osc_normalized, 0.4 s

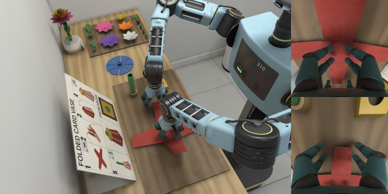R 434 -169 43, 0 -3 -100, -100 0 0, 72, tips 19 -44 131, 19 44 131, -19 44 131, -19 -44 131. L 436 0 47, 0 -8 -100, 100 0 0, 27, tips 19 22 131, 19 -22 131, -19 -22 131, -19 22 131. Base. Camera 622 430 882, -14 -60 -78, -95 31 -7

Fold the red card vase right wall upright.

[0.003, 0.000, -0.068, -0.010, -0.006, 0.001, -0.29, 0.000, 0.000, 0.000, 0.000, 0.000, 0.000, 0.000, 0.000, 0.000, 0.000, 0.000, 0.000, -0.003, -0.010, -0.056, 0.006, 0.004, -0.002, 0.51, 0.000, 0.000, 0.000, 0.000, 0.000, 0.000, 0.000, 0.000, 0.000, 0.000, 0.000, 0.000, 0.000, 0.000, 0.000]
